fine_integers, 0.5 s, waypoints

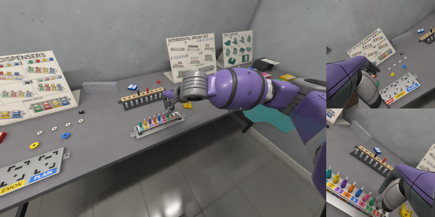R 496 -208 84, 6 2 -100, 100 -1 6, 7, tips 15 32 124, 15 63 125, 7 45 63, -11 42 56. L 379 358 322, 0 0 -100, -100 0 0, 96, tips 15 12 123, 21 -106 124, 4 -106 125, -13 -107 122. Base. Head -25 45. Camera 184 -35 442, 64 -31 -70, -43 -90 0
49644,-20826,8375,22058,21902,834,679,1518,3231,12442,1513,6334,12544,651,4487,6325,-1064,4239,5633,37899,35833,32246,22213,-22213,5,9600,1506,1204,12307,2107,-10568,12423,401,-10621,12530,-1251,-10690,12154,0,0,0,-4446,7779

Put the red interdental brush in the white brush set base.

58971,-20253,12096,22107,21983,604,1449,1524,2668,12448,1454,6740,12507,657,4473,7187,-962,4073,6443,37907,35843,32243,22211,-22213,7,9600,1506,1204,12307,2107,-10568,12423,401,-10621,12530,-1251,-10690,12154,3,-25,-1,-4431,7775
